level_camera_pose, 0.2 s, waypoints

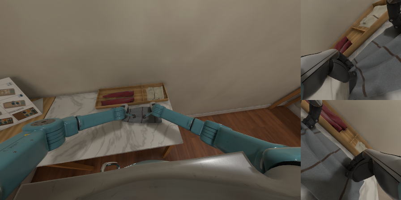R 17 680 404, -1 100 2, -13 -3 99, 4, tips 15 39 123, 21 58 125, 4 59 125. L -180 680 389, 0 100 2, 13 2 -99, 3, tips 16 -39 123, 21 -56 124, 4 -58 124. Base. Camera 1534, 0 79 61, 100 0 0
R504670351499600502487497599004t500500500i500500500m500500500 L455670347500600502513502401003t500500500i500500500m500500500 B500500500

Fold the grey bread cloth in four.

R504670351499600503487497599006t500499500 L455671347500600503513503401005t500501500i500499500m500499500
